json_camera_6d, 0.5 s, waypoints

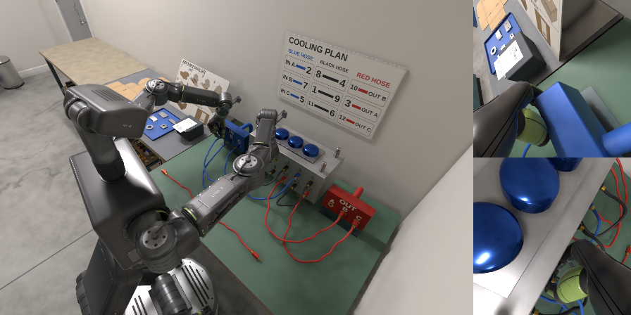R 121 -11 1128, -37 33 87, 58 81 -6, 9, tips 14 33 124, 20 58 126, 8 56 125, -10 42 56, -22 41 51. L -79 -114 1303, 19 86 47, 72 20 -67, 9, tips 12 -35 124, 24 -60 126, 4 -58 125, -10 -43 56, -22 -42 51. Base. Camera 922, 2 -71 -70
{"right": {"position": [0.121, -0.011, 1.128], "rotation": [0.727, -0.481, 0.490, 0.580, 0.812, -0.063], "gripper": 0.009, "thumb": [0.014, 0.033, 0.124], "index": [0.020, 0.058, 0.126], "middle": [0.008, 0.056, 0.125], "ring": [-0.010, 0.042, 0.056], "little": [-0.022, 0.041, 0.051]}, "left": {"position": [-0.079, -0.114, 1.303], "rotation": [0.671, -0.463, 0.579, 0.716, 0.200, -0.669], "gripper": 0.009, "thumb": [0.012, -0.035, 0.124], "index": [0.024, -0.060, 0.126], "middle": [0.004, -0.058, 0.125], "ring": [-0.010, -0.043, 0.056], "little": [-0.022, -0.042, 0.051]}, "base": [0.000, 0.000, 0.000]}

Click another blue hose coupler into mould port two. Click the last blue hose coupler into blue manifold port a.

{"right": {"position": [0.120, -0.011, 1.127], "rotation": [0.718, -0.500, 0.484, 0.593, 0.803, -0.049], "gripper": 0.000, "thumb": [0.019, 0.064, 0.111], "index": [0.020, 0.038, 0.118], "middle": [0.005, 0.042, 0.117], "ring": [-0.011, 0.042, 0.056], "little": [-0.021, 0.040, 0.052]}, "left": {"position": [-0.079, -0.115, 1.304], "rotation": [0.672, -0.466, 0.576, 0.714, 0.201, -0.671], "gripper": 0.000, "thumb": [0.019, -0.063, 0.112], "index": [0.021, -0.043, 0.119], "middle": [0.005, -0.043, 0.118], "ring": [-0.011, -0.042, 0.056], "little": [-0.021, -0.041, 0.052]}, "base": [0.000, 0.000, 0.000]}
